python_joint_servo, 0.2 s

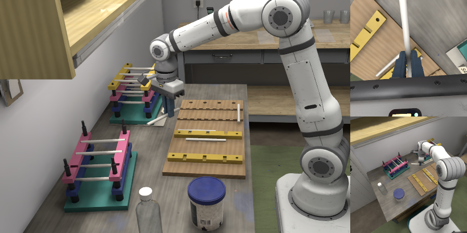R joints 21 15 100 0 64 -72, 519 -173 138, 0 -1 -100, 78 -63 1, 8. Torso joints 276. Base. Camera 307 855 706, 16 -86 -49, -99 -15 -6
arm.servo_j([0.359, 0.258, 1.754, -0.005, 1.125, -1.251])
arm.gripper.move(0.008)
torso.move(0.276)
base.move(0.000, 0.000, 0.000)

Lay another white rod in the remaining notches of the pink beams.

arm.servo_j([0.253, 0.279, 1.704, 0.000, 1.157, -0.981])
arm.gripper.move(0.000)
